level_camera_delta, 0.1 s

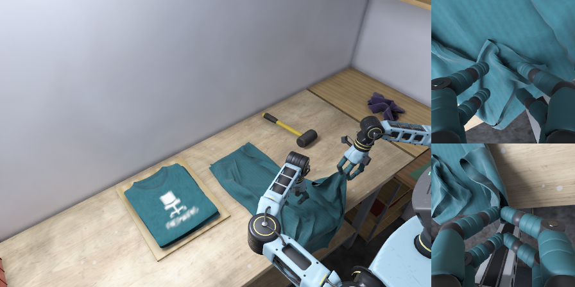R 460 1004 813, -21 97 -14, 89 25 38, 0, tips 18 -9 129, 19 5 128, -19 5 128, -19 -5 128. L 251 1074 758, 5 100 4, 100 -5 2, 32, tips 19 24 131, 19 -24 131, -19 -24 131, -19 24 131. Base. Camera 2049, -3 71 71, 100 5 0

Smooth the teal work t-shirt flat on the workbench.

R500500500t500519489i500475484m500474482r500526482 L527505486501517498499i500501500m500501500r500500500 B500500500
